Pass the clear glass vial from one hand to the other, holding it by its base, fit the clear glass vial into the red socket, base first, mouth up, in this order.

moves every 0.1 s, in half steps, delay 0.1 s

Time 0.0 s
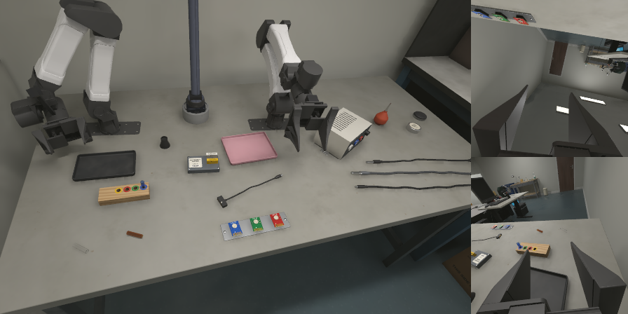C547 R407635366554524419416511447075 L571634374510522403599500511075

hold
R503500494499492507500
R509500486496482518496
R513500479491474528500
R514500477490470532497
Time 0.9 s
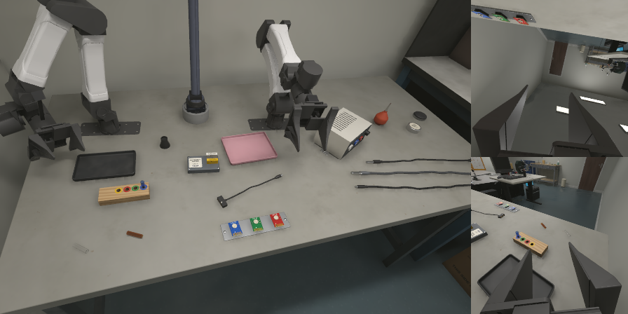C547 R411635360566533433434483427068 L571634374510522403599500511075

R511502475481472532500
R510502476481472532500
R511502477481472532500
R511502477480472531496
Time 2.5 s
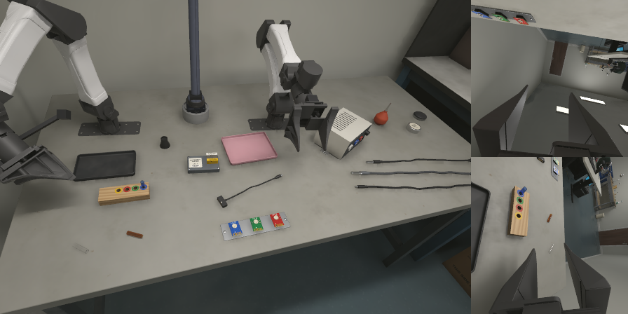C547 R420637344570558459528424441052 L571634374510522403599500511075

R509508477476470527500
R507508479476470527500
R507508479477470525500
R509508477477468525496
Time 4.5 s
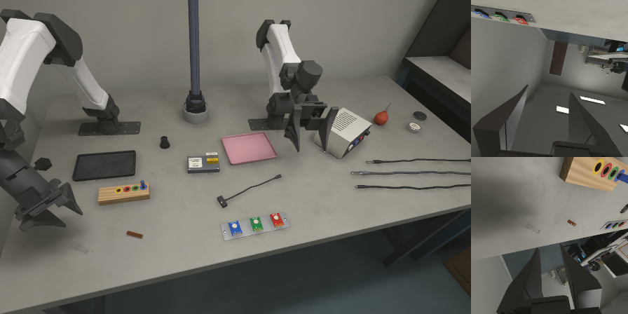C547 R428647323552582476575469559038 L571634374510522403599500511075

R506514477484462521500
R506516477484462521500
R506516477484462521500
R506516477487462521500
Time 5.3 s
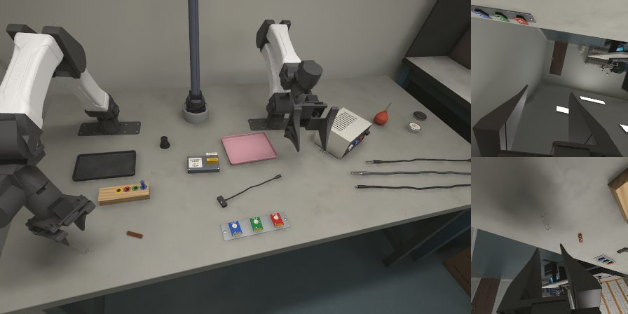C547 R429651316542589482549495587038 L571634374510522403599500511075

hold
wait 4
R503510500
R504520499500498500496
R506532497
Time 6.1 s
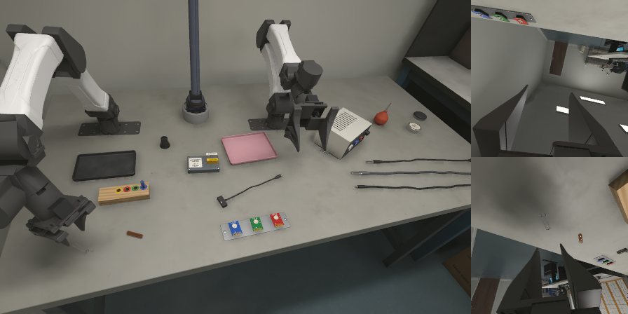C547 R430653316542589482548495588035 L571634374510522403599500511075

R507538496499500499496
R506542497
R504542499500500497496
R504544499
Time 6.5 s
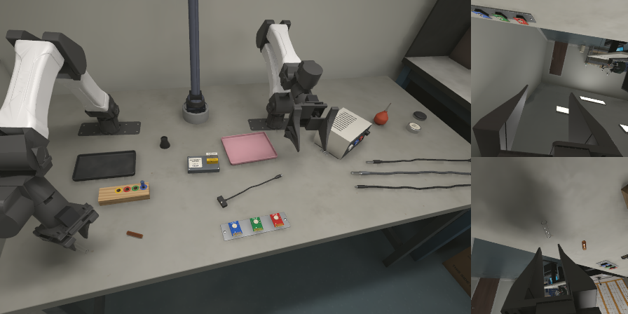C547 R431660315543589482548495588027 L571634374510522403599500511075

R506542497
R503534497
R501522499
hold
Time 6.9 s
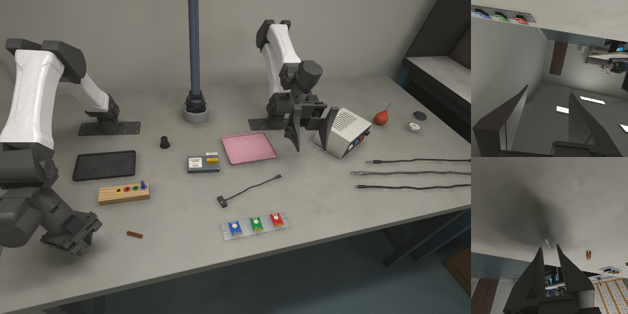C547 R431666315543588482548495588027 L571634374510522403599500511075

R501504501
hold
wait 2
R501502501501500499481
hold
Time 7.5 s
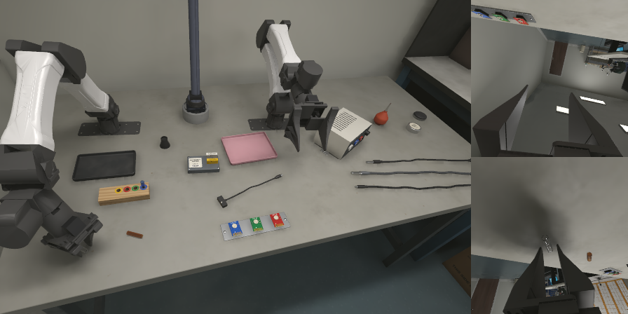C547 R431666315543588482548495588027 L571634374510522403599500511075

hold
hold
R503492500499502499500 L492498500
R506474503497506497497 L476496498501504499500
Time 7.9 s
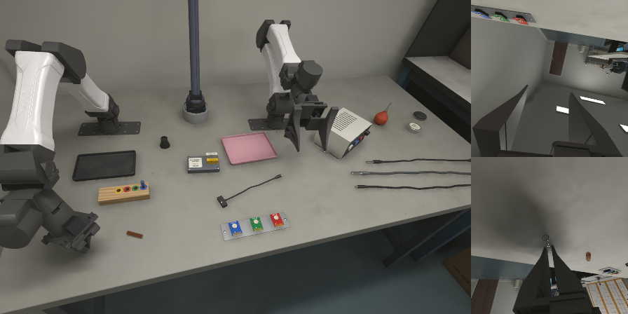C547 R431666315544588483548494588009 L570634374510522403599500510075

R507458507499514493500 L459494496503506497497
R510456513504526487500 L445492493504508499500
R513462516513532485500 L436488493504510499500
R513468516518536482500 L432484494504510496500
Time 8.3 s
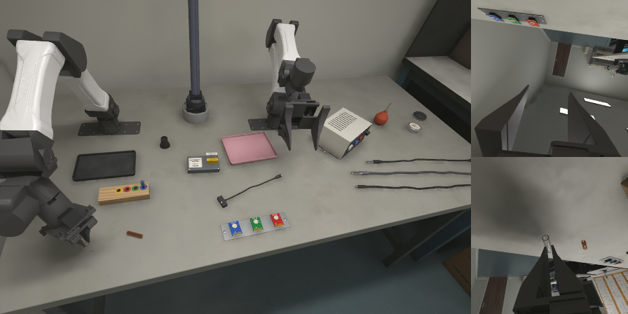C547 R432660317546586478557490582010 L562633373506524403600499506072

R511472514520536480504 L431484493504510496496
R511474514521536482500 L429486494506510497500
R511476514521534482500 L431486495506510497500
R513478516523534483500 L429488494506512497500
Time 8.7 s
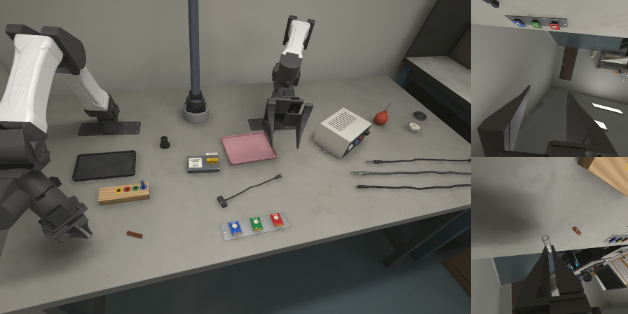C547 R434655319551583478572473564009 L549630372499527404600497498068

R514478514523534483500 L428488493504512496495
R514480514524534482500 L428490493504512496500
R513482516526534483500 L428488493504512496500
R514482517527534485500 L429488494506514497500
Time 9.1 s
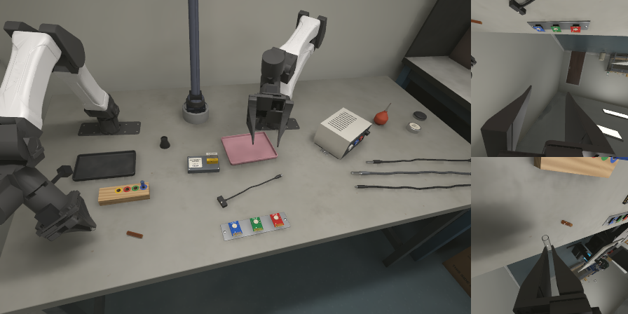C547 R437651322555581479580457542009 L536628370492531405599494489063

R514482517527532485500 L428488495506514497495
R513484518528532483500 L429488494506514497500
R514484520528532483500 L429488494507514496500
R514486520530530485500 L428488495507516496500
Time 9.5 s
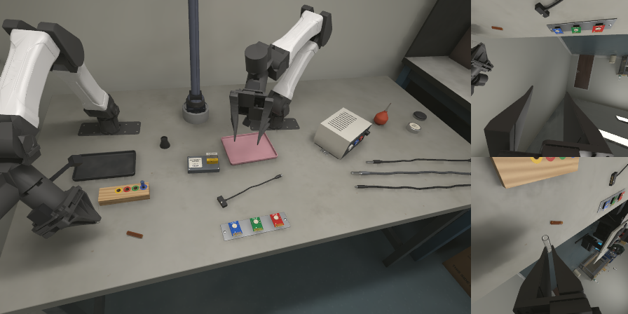C547 R439648325559579482581443516009 L523626369484534408598492480058

R514486520531530486500 L426490494507516496494
R514486520531530486500 L428494493507516496500
R515486521533530485500 L427496491507518496497
R515488521533528485500 L428496493509520494500
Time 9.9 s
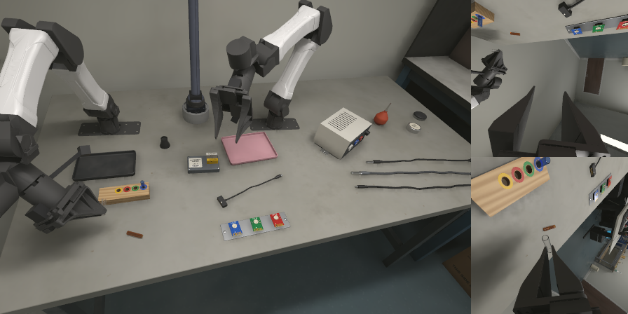C547 R442646329562577485576436489009 L510624368475539411595490469049

R515488521534528486500 L428496493509520494497
R517488523534526489500 L426496494509520494500
R517488523534526489500 L426498494509522494496
R515490521534526489500 L429498494510524493500
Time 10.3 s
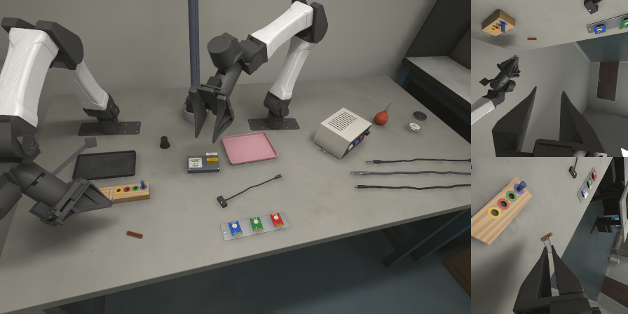C547 R445644333566574490567436462009 L496623367466545417590489457042

R517490523535526487500 L435498494510524493496
R518488524537526489500 L441500494510522493500
R518488527537524489500 L445502495510522493500
R517488528538524490500 L448506495510524493500
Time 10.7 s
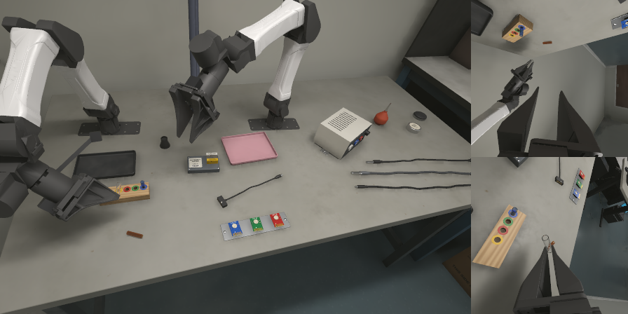C547 R448642337570571496554443438009 L484623365457551426582489444038

R521488530538524490500 L453506496509524494500
R524488533540522492500 L458508497509524494500
R525490534540520492500 L463508497510522493500
R527492535540520495500 L470510496510522493500
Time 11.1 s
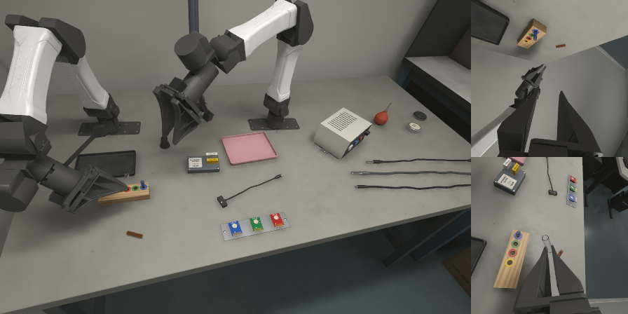C547 R452640344574567504540461417009 L475624364448558438571489431038

R531492540540518495500 L475512494510522493500
R537490545541516496500 L479514496510522493500
R535490547538512496500 L484514496509520494500
R531492543531508497500 L490512496507516496500
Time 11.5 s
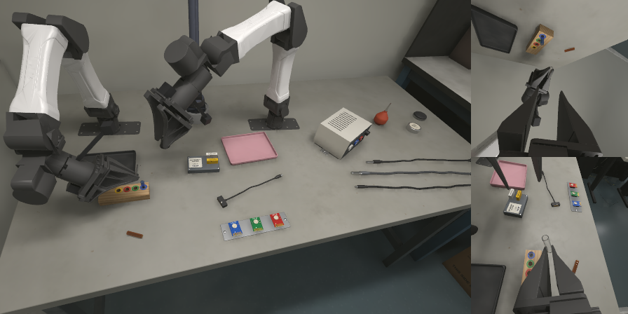C547 R457639351576564511530480407009 L471626364443563448562491422038

R521494533521504499500 L494508497504512499500
R511496517 L497504500501506499500
L500502500
hold
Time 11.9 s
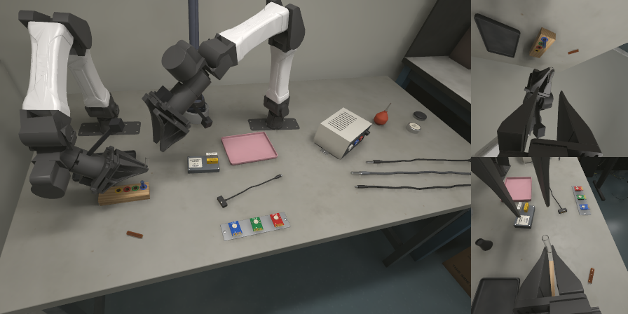C547 R461638356577562517528491404009 L470628363441565453557492418038

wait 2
L493506493
L486514489500500500497
L479522482
L477526477500500500493
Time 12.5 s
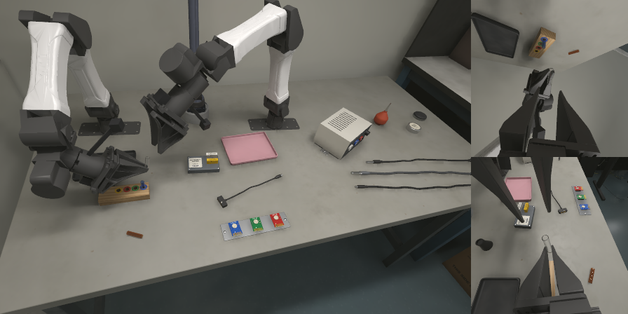C547 R461638356577562517528491404009 L469629362441565453557492418035

L476530476
L476532479
L483528483
L490518490
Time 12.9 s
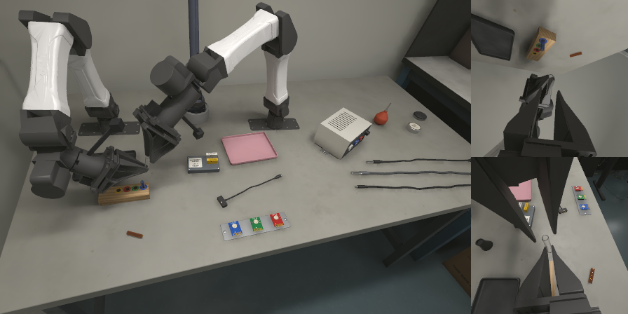C547 R461638356577562517528491404009 L465635358441566453557492418028

L494508494
L499504496500500500497
hold
hold
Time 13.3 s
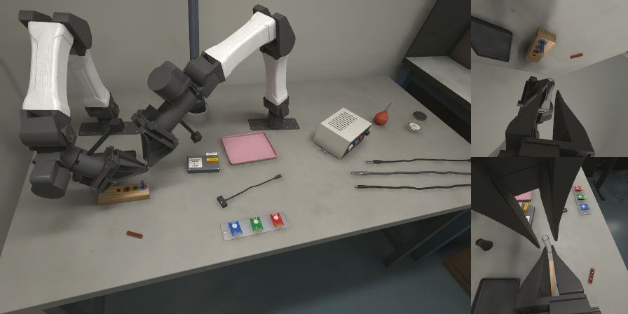C547 R461638356577562517528491404009 L464636357441566453557492418025

hold
L500500500500500500483
hold
hold
L500502497499500499497
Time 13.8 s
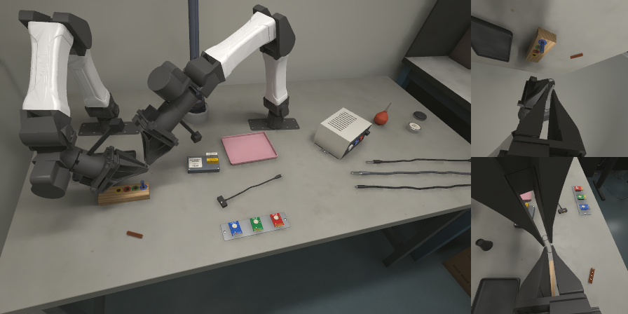C547 R461638356577562517528491404009 L464636357441565453557492418009

hold
L501500499
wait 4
R501498501501502499524
hold
hold
R500498500
R487502499500502500500
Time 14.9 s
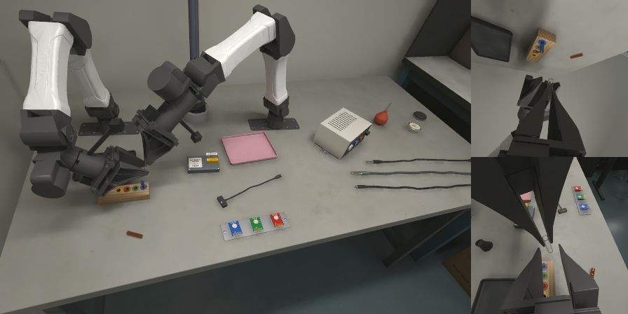C547 R461638356577562517527491404033 L464636357441566453557492418009

R463508494500506503500
R436510498500514506500 L494498497501498501500
R418506508501524510500 L482494496506496503500
R411496524500532514500 L465502493507492504500
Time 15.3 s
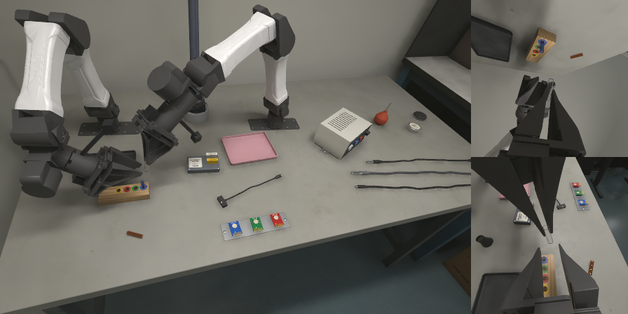C547 R453639355576563512521492403033 L463636357441565453557493418009

R406486536499538516500 L449518494508492506500
R405478549500536514500 L442540495510492504500
R406470556501532513500 L445556495508492506500
R421468556501524510500 L458560497507494504500
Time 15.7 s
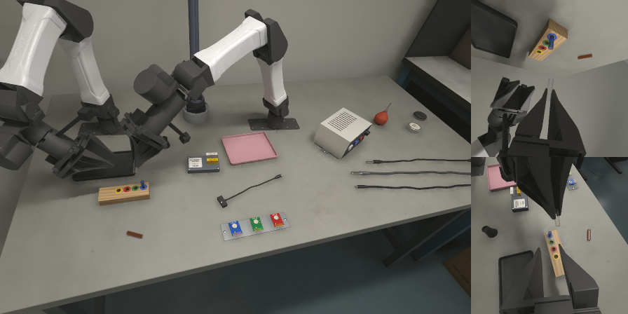C547 R435637362571570494499493400033 L454640356441566454561499421009

R438472551501516507500 L473552498504496504500
R462482535500508503500 L486534500
R482490518 L494518500
hold
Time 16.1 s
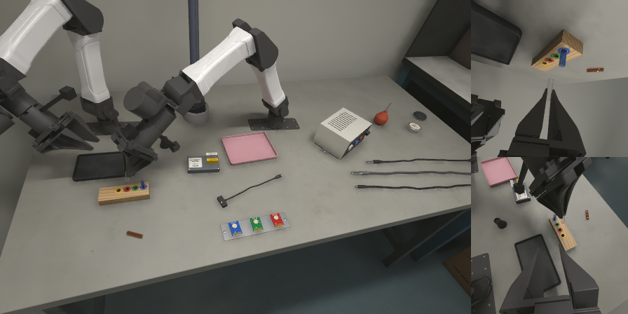C547 R425632369567573488490493401033 L449648356441566454563502422009

hold
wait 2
L497508500
L496514501
L494520503
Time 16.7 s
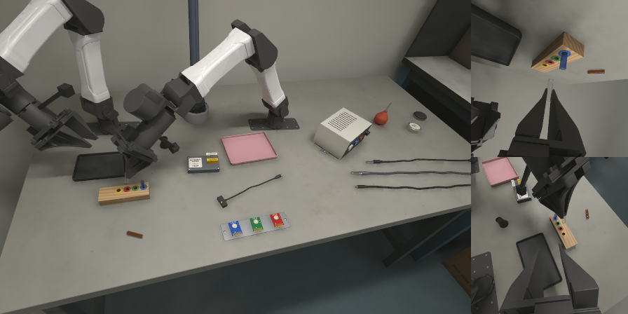C547 R424632370567573487489493401033 L449650356441566454563503422009

L494524503
L494528503
L494528503501500501500
L496522501
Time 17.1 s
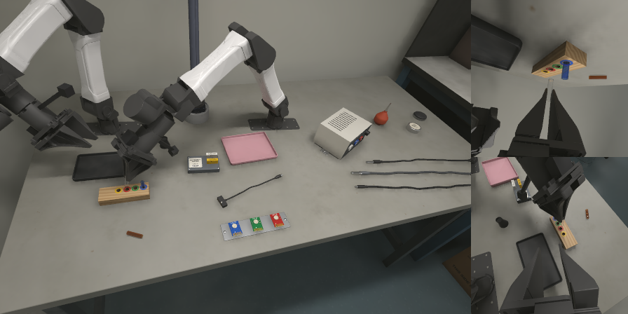C547 R424632370567573487489493401033 L448654357441566454563503422009

L499514501
L499508501
hold
hold
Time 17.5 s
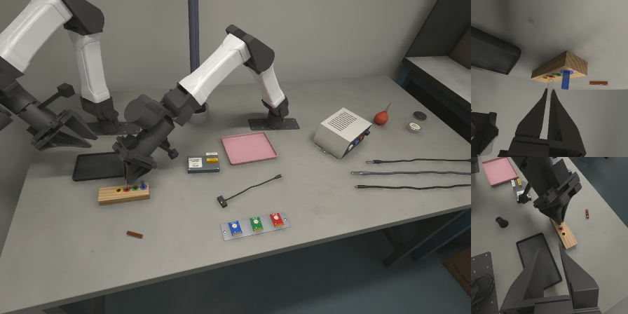C547 R424632370567573487489493401033 L448657357440566455563503422009

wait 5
L497504500
L496508501
L497508503
L500508503
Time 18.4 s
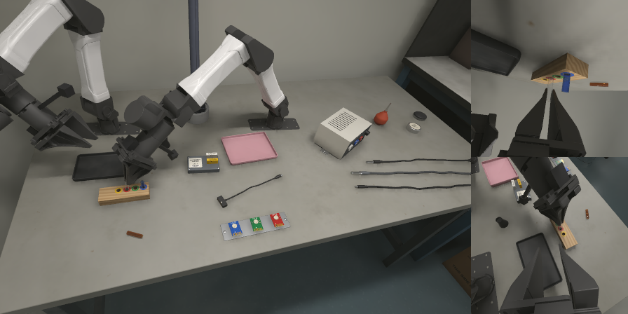C547 R424632370567573487489493401033 L447658357440566455563503422009

L501510501
L501510501503500497500
L501508501506500492500
L499506501511500486500
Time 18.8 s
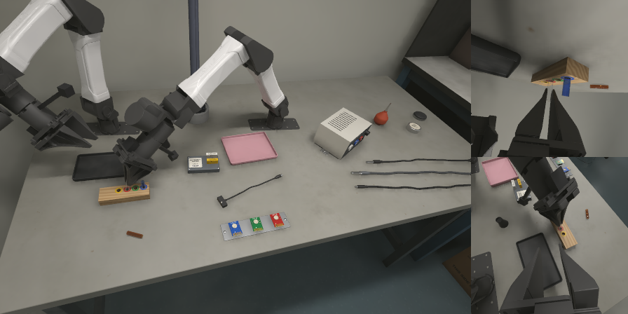C547 R424632370567573487489493401033 L447659357441567455563503422009

L500504500517500480500
L499504499517500477500
L497504500516500479500
L499508499514500483500
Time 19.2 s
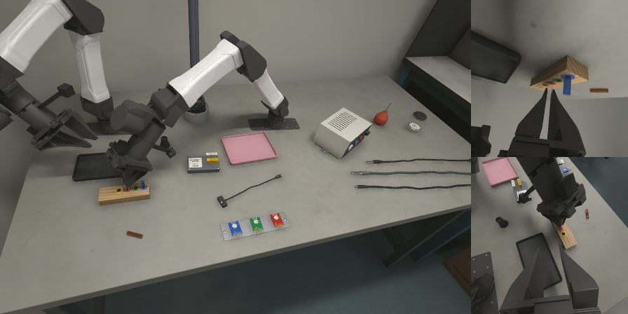C547 R424632370567573487489493401033 L447659357449577462563503422009

L500510500
L499510501504500496500
L499510501
L500510500
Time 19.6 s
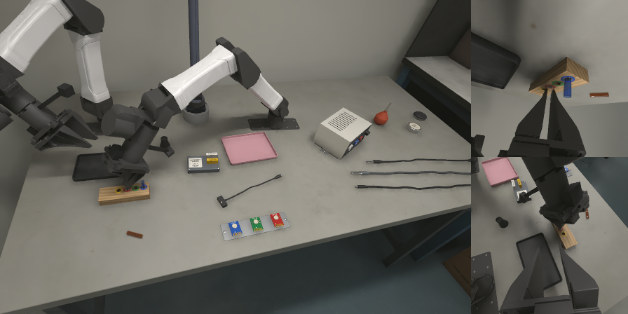C547 R424632370567573487489493401033 L447661356454582466563503422009

hold
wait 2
L500510503501500499515
hold
L500506500
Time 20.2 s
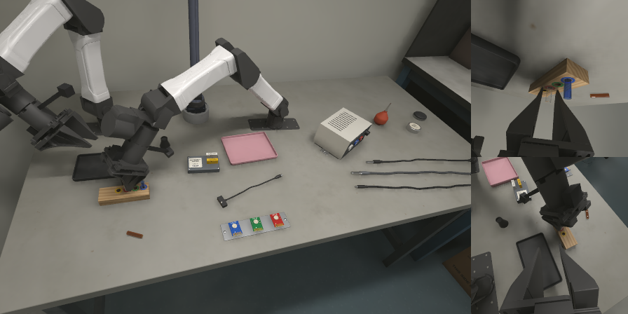C547 R424632370567573487489493401033 L447662357454582466563503422024

L500502500
L503492503
L508474509
L520452517
L532434524
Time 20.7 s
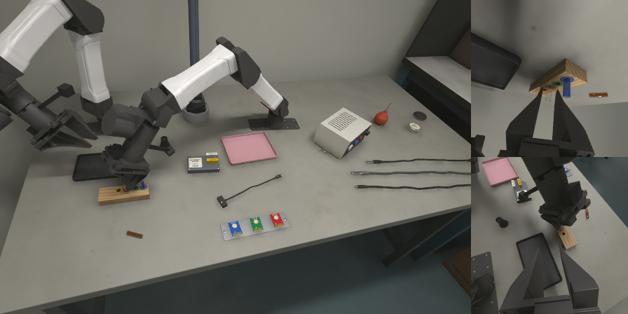C547 R424632370567573487489492401033 L448659357454582466563503422024

L544432536
L555438544
L555450544
L549466536
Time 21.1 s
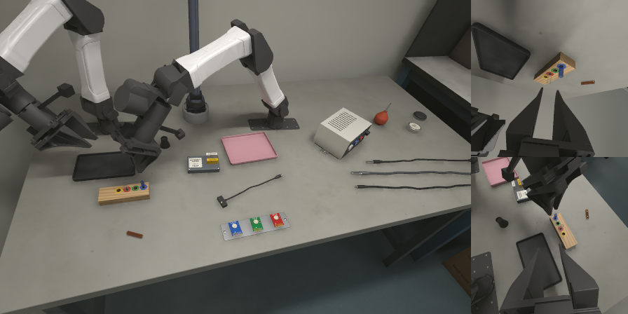C547 R424632370567573487489492401033 L456647363454582466563503422024

L534480526
L518492516
hold
hold
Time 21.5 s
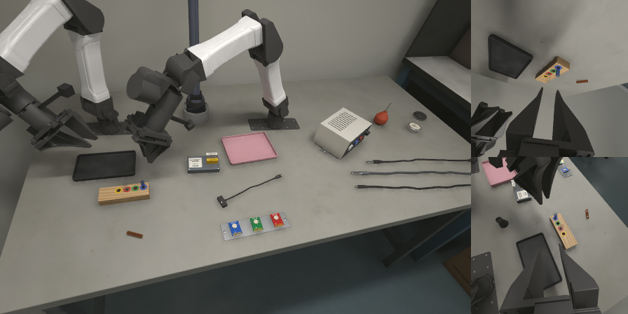C547 R424632370567573487489492401033 L461643367454582466563503422024

hold
hold
hold
L501498501
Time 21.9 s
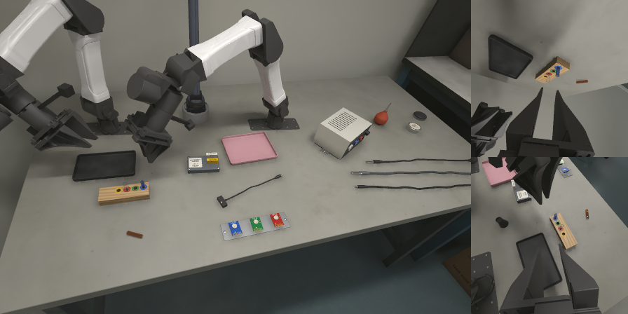C547 R424632370567573487489492401033 L461644367454582466563503422024

hold
L501498501
L501498501
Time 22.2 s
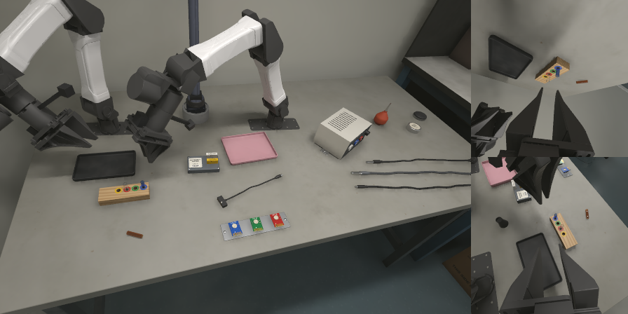C547 R424632370567573487489492401033 L462643367454582466563503422024

hold
hold
hold
hold
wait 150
done
